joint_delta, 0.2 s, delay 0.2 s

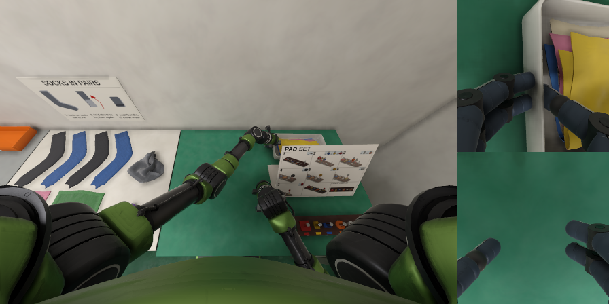R joints -30 -34 143 -21 -74 -149, 291 -145 878, 0 0 -100, -100 4 0, 60, tips 0 -39 145, 12 38 147, -12 38 147. L joints -35 39 42 62 -46 82, 635 -274 836, 31 -38 -87, -13 -93 35, 0, tips 0 10 144, 12 -6 145, -12 -6 146. Torso joints 618. Base. Head 0 58. Camera 102 -2 1610, 53 0 -85, 0 -100 0

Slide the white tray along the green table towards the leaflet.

R499500500500500501501i500500500m500500500 L469576357562556427500t500480489i500515493m500516492 B500500500
